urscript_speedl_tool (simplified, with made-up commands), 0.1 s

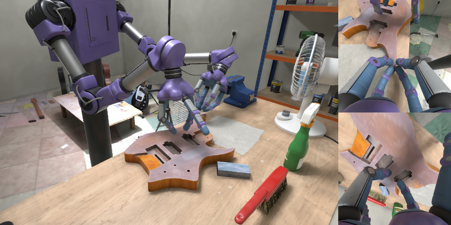R 46 408 687, 15 96 -23, 85 0 53, 30, tips 0 -25 179, 146 0 158, 0 24 179, -146 0 157. L 157 423 903, -44 72 -53, -86 -51 3, 15, tips 0 18 179, 18 0 179, 0 -17 179, -16 0 179. Camera 504, 1 45 89, 100 -2 0

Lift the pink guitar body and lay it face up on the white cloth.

right: speedl(in_tool([0.000, 0.000, 0.000, 0.00, 0.00, 0.00]), a=5)
right: rq_move(215)
right: set_thumb([0.000, 0.000, 0.000])
right: set_index([0.000, 0.000, 0.000])
right: set_middle([0.000, 0.000, 0.000])
right: set_ring([0.000, 0.000, 0.000])
left: speedl(in_tool([0.000, 0.000, 0.000, 0.00, 0.00, 0.00]), a=5)
left: rq_move(247)
left: set_thumb([0.000, -0.019, 0.001])
left: set_index([-0.014, 0.000, 0.001])
left: set_middle([0.000, 0.014, 0.001])
left: set_ring([0.020, 0.000, 0.002])
